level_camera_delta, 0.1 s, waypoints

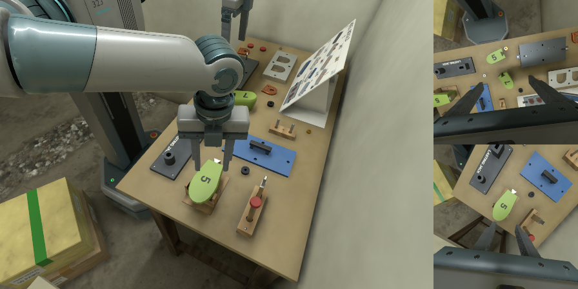R 0 451 302, -1 100 0, 100 1 1, 54. L 71 409 777, 0 100 0, 47 0 89, 128. Base. Camera 1477, 2 78 63, 100 -3 0

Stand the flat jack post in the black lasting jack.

R606522508500540499488 L500500500500499500500 B500500499
